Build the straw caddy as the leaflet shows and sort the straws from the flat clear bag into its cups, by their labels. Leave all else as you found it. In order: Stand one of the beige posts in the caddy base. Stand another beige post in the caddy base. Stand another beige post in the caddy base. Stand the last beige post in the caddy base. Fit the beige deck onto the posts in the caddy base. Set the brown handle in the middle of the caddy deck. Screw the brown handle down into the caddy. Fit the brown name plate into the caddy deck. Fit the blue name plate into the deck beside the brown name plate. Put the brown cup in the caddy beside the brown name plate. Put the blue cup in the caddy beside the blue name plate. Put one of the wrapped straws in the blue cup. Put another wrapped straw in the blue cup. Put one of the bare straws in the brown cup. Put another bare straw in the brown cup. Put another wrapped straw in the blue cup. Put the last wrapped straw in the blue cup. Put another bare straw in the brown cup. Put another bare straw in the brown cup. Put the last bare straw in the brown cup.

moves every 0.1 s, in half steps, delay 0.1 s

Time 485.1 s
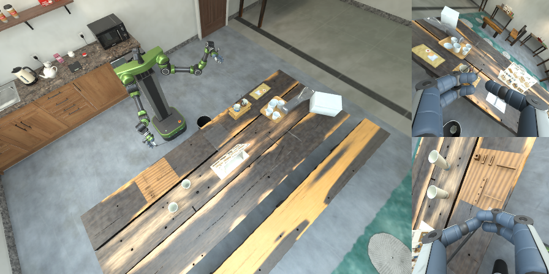C562 R345876422506586450411528537000t500493629i512503630m488509632e301889517 L521812633568551447462463415014t500516629i512485631m488485631e449865673

hold
hold
hold
hold
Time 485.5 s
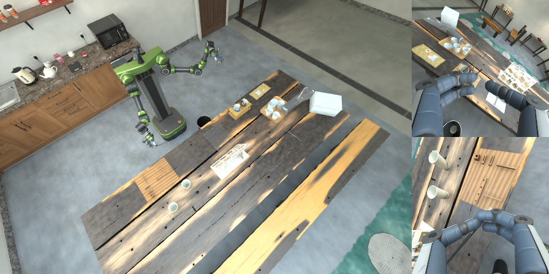C562 R345875423506586450411528537000t500493629i512503630m488509632e301889517 L520812633568551447462463415014t500516629i512485631m488485631e448865674

hold
B500504500
B500510500
L498498504 B500516500
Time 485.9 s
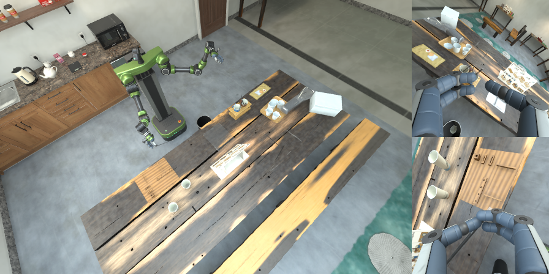C562 R345876422506586450411528537000t500493629i512503630m488509632e302889517 L521812633568551447462463415014t500516629i512485631m488485631e449865674

B500522500
B500529501
B500535501
B500540501
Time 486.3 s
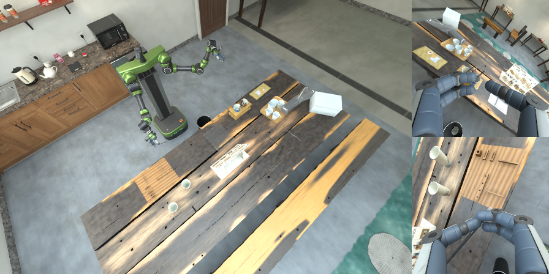C562 R352876428506586450411528537000t500493629i512503630m488509632e309889523 L527811638568551447462464415014t500516629i512485631m488485631e456865680

B500544501
B500549501
B500554501
B500559501
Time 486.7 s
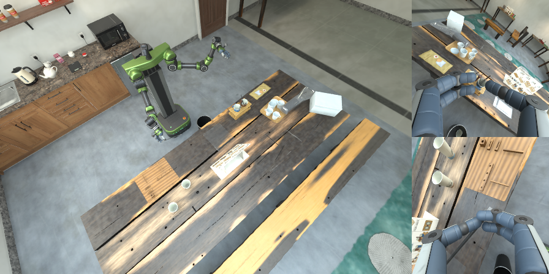C562 R366875439507586450411528536000t500493629i512503630m488509632e323889534 L541812651568551447462463415014t500516629i512485631m488485631e469865691

B500562501
B500565501
B500568501
B500570501
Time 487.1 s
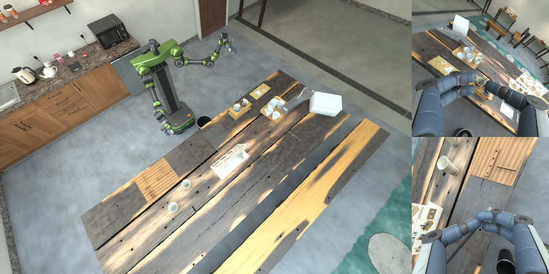C562 R384875453507586450411528536000t500493629i512503630m488509632e343889550 L558812665568551448462463415014t500516629i512485631m488485631e489865707

B500571501
B500572501
B500573501
B500573502
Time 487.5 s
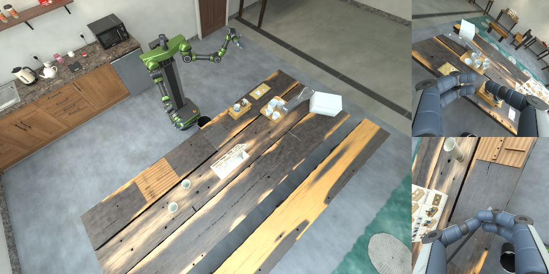C562 R410875474507586450411528536000t500493629i512503630m488509632e366889568 L584812686568551448462463415014t500516629i512485631m488485631e512865726

B500573502
B500571501
B500569501
B500567501
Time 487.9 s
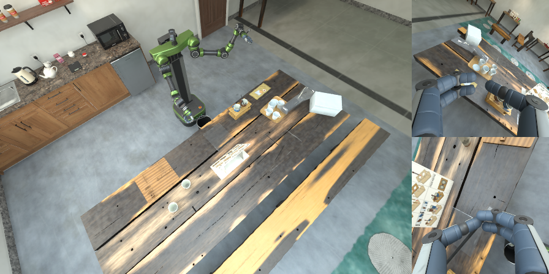C562 R432875491507586450411528535000t500493629i512503630m488509632e390889587 L604812704568551448463463415014t500516629i512485631m488485631e535865746

B500565501
B500561501
B500557501
B500553501
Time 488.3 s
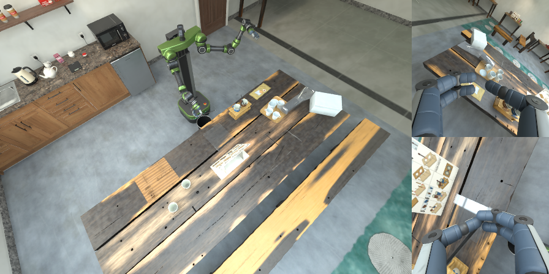C562 R456875511507586450411528535000t500493629i512503630m488509632e411889604 L628812724569551448463463415014t500516629i512485631m488485631e555865763

B500549501
B500543501
B500538501
B500532500
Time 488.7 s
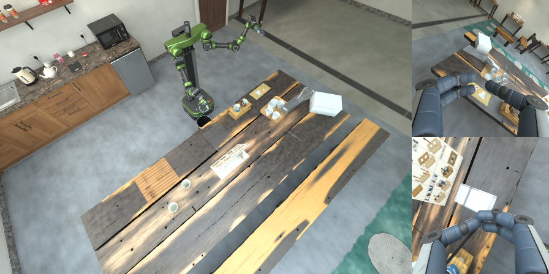C562 R472875524507586450410528535000t500493629i512503630m488509632e427889617 L644812738569551448463463415014t500516629i512485631m488485631e571865777

B500527500
B500521500
B500515501
B500508500
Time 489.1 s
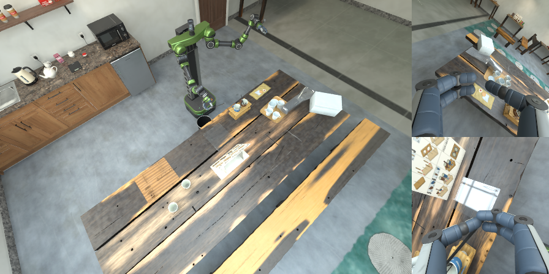C562 R481875531507586450410528535000t500493629i512503630m488509632e436889625 L653812745569551448463463415014t500516629i512485631m488485631e580865784

B501504500
B506507500
B515515500
B524525500
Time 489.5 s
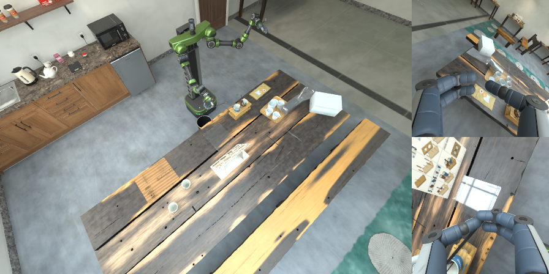C562 R483875533507586450410528535000t500493629i512503630m488509632e439889626 L654812747569551448463463415014t500516629i512485631m488485631e583865786

B531534500
B537541501
B542546500
B545549500
